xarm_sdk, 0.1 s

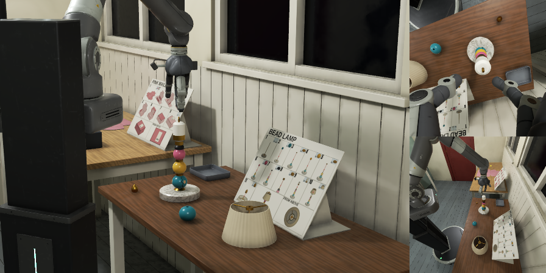R 626 -45 357, -1 0 -100, 85 53 -1, 57, tips 0 -42 176, 30 125 157, 0 38 178, -30 122 160. Base. Camera -1378 -1000 749, 90 38 -23, 39 -92 0
arm.set_servo_cartesian([625.7, -44.7, 357.4, -179.5, 0.0, 121.7])
arm.set_gripper_position(317)
arm.move_thumb(0.0, -42.1, 176.2)
arm.move_index(30.3, 124.7, 156.8)
arm.move_middle(0.0, 37.9, 178.1)
arm.move_ring(-30.3, 121.8, 159.6)
base.move(0.0, 0.0, 0.0)

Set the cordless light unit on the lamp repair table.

arm.set_servo_cartesian([636.6, -37.1, 346.5, -180.1, 0.1, 121.2])
arm.set_gripper_position(322)
arm.move_thumb(0.0, -42.0, 176.4)
arm.move_index(30.3, 125.0, 156.5)
arm.move_middle(0.0, 39.1, 178.2)
arm.move_ring(-30.3, 125.8, 155.6)
